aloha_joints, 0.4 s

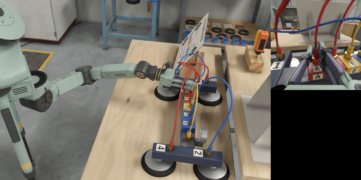R joints -41 74 70 100 121 29 -18, 912 -223 171, 70 -71 -9, -71 -71 1, 13. Torso joints 537. Base. Camera 182 -1110 1023, 34 70 -62, 90 -43 1
[-0.708, 1.290, 1.218, 1.741, 2.121, 0.500, -0.306, 0.11, 0.537, 0.000, 0.000, 0.000]

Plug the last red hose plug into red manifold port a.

[-0.710, 1.294, 1.225, 1.741, 2.126, 0.486, -0.319, 0.23, 0.538, 0.000, 0.000, 0.000]
